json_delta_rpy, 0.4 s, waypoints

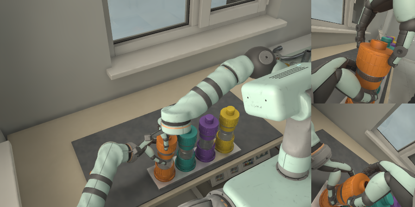R 387 151 204, 0 0 -100, 96 -29 0, 59, tips 15 3 104, 19 73 105, 4 77 105. L 386 149 124, -51 -65 -56, -79 61 0, 52, tips 13 -7 105, 19 -72 106, 4 -73 105. Base. Camera -157 447 886, 68 -34 -65, -46 -89 -3

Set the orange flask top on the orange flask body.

{"right": {"position": {"x": -1.0, "y": -0.9, "z": 0.0}, "rotation": {"roll": -0.1, "pitch": 0.1, "yaw": 22.2}, "grip": 0.87, "thumb": {"thumb_x": -0.9, "thumb_y": -7.7, "thumb_z": 0.0}, "index": {"index_x": -0.7, "index_y": 8.0, "index_z": 0.0}, "middle": {"middle_x": 0.0, "middle_y": 5.8, "middle_z": 0.2}}, "left": {"position": {"x": 0.7, "y": 2.1, "z": 0.1}, "rotation": {"roll": 0.1, "pitch": 0.0, "yaw": 0.2}, "grip": 0.46, "thumb": {"thumb_x": -0.5, "thumb_y": -15.1, "thumb_z": -1.1}, "index": {"index_x": -0.9, "index_y": 10.2, "index_z": -0.9}, "middle": {"middle_x": -0.3, "middle_y": 7.2, "middle_z": -1.0}}, "base": {"forward": -0.5, "left": -0.6, "turn_left": 0.0}}
